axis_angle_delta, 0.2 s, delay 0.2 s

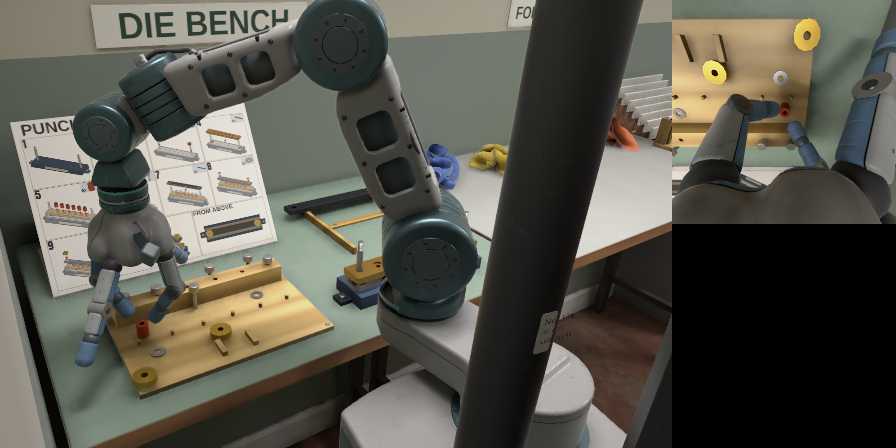R 393 387 54, 0 -1 -100, 58 81 -1, 22, tips 0 -20 157, 124 0 139, 0 21 157, -124 0 138. Base. Camera -296 411 514, 81 -37 -44, -40 -92 4

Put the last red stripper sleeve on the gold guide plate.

position: 0.2 0.1 -2.2; rotation: 0.91 -0.42 0.00 0.5; gripper: 2.2; thumb: 0.0 0.1 0.0; index: 0.0 0.0 0.0; middle: 0.0 0.0 0.0; ring: 0.0 0.0 0.0
base: 0.0 0.0 0.0
